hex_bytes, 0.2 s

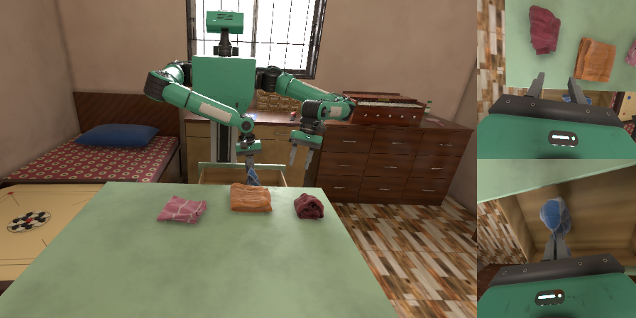R 78 502 1051, 18 98 0, -98 18 -1, 3. L 246 404 892, -20 94 -29, -98 -20 3, 49. Base. Camera 1320, 2 40 92, 100 -4 0

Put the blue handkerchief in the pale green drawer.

7FF858831800800800F1F8008008008008008008D5800800800
